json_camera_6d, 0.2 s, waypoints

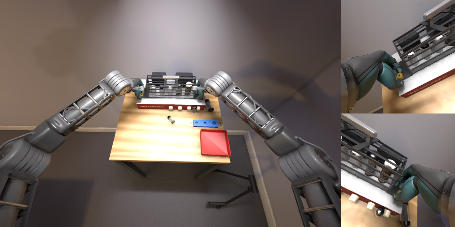R 149 -100 727, -10 51 85, 4 -86 52, 21, tips 14 29 124, 24 64 125, 6 66 125, -10 40 66. L -159 -101 726, 10 52 85, -2 86 -52, 22, tips 15 -28 124, 24 -65 125, 6 -66 126, -10 -40 66. Head 1 59. Camera 649, 0 -51 -86
{"right": {"position": [0.149, -0.100, 0.727], "rotation": [-0.994, -0.085, -0.067, 0.039, -0.855, 0.517], "gripper": 0.021, "thumb": [0.014, 0.029, 0.124], "index": [0.024, 0.064, 0.125], "middle": [0.006, 0.066, 0.125], "ring": [-0.010, 0.040, 0.066]}, "left": {"position": [-0.159, -0.101, 0.726], "rotation": [0.995, -0.033, -0.099, -0.023, 0.856, -0.516], "gripper": 0.022, "thumb": [0.015, -0.028, 0.124], "index": [0.024, -0.065, 0.125], "middle": [0.006, -0.066, 0.126], "ring": [-0.010, -0.040, 0.066]}, "head": [0.016, 1.031]}

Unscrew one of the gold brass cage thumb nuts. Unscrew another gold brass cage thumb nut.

{"right": {"position": [0.167, -0.107, 0.732], "rotation": [-0.995, -0.071, -0.074, 0.023, -0.857, 0.515], "gripper": 0.021, "thumb": [0.015, 0.029, 0.124], "index": [0.024, 0.065, 0.125], "middle": [0.006, 0.065, 0.125], "ring": [-0.010, 0.040, 0.065]}, "left": {"position": [-0.159, -0.101, 0.726], "rotation": [0.995, -0.030, -0.092, -0.022, 0.858, -0.514], "gripper": 0.021, "thumb": [0.015, -0.028, 0.124], "index": [0.023, -0.065, 0.126], "middle": [0.006, -0.065, 0.126], "ring": [-0.010, -0.040, 0.066]}, "head": [0.014, 1.029]}
